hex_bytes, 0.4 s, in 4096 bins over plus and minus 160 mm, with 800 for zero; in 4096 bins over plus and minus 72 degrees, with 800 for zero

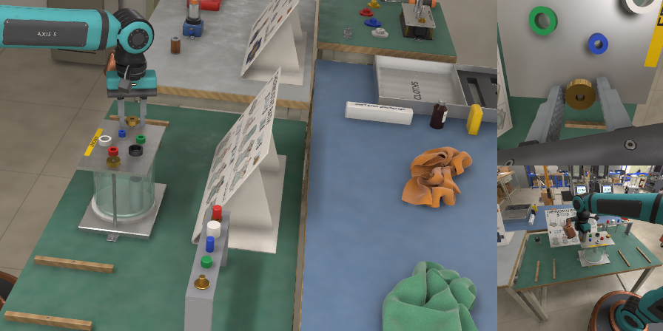R -207 887 1539, 1 100 -1, -98 1 -19, 36. Camera 1841, 4 54 84, 100 -7 0

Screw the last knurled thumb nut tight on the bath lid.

8098177FE8027F62ACACA
